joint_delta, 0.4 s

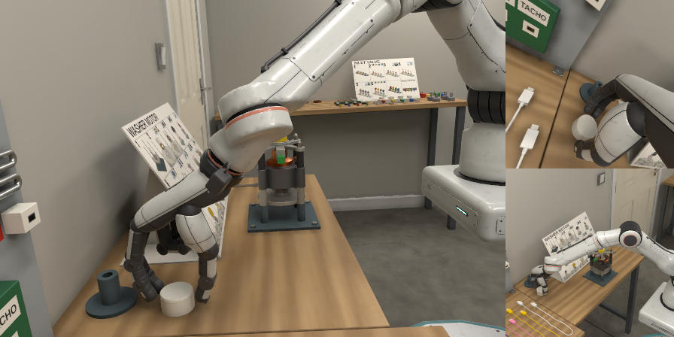R joints -33 45 78 -57 46 67, 737 338 834, 0 0 -100, 97 -26 0, 60, tips 22 26 176, 33 107 178, 9 107 178, -14 57 94, -31 56 85. Torso joints 470. Base. Camera 599 871 1165, 2 -96 -27, -100 0 -6

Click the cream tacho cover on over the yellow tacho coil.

R500502502495496509498t500502500i500498500m500498500r500500500l501500500 B500500500
